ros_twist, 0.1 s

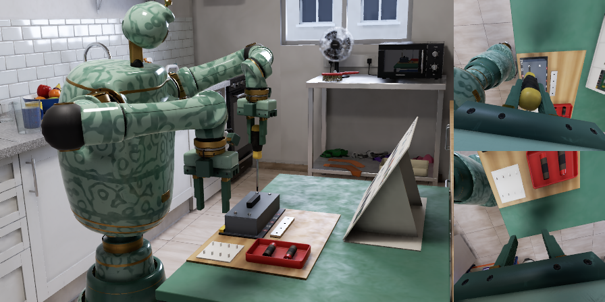R 417 -338 178, 0 1 -100, 99 -11 0, 50. L 413 103 227, -1 -1 -100, 93 -37 -1, 29. Base. Camera 768 -1375 568, -28 93 -24, 96 28 -3

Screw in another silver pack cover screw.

right_twist: {linear: {x: 0.000, y: 0.000, z: 0.000}, angular: {x: 0.00, y: 0.00, z: 0.00}}
right_gripper: {position: 0.050}
left_twist: {linear: {x: 0.000, y: 0.000, z: 0.000}, angular: {x: 0.00, y: 0.00, z: 0.00}}
left_gripper: {position: 0.000}
cmd_vel: {linear: {x: 0.000, y: 0.000}, angular: {z: 0.00}}
